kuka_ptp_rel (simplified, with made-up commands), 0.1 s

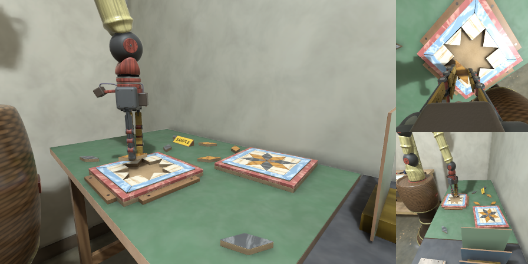R joints 4 7 44 112 2 17 29, 424 -24 888, 0 1 -100, -57 -82 -1, 31. Torso joints 288. Camera 205 -588 1059, 62 76 -20, 77 -63 0

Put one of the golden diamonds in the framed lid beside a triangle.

PTP_REL {A1 1.24, A2 -0.01, A3 0.51, A4 0.35, A5 0.29, A6 -0.84, A7 -0.53}
GRIP(27.4)
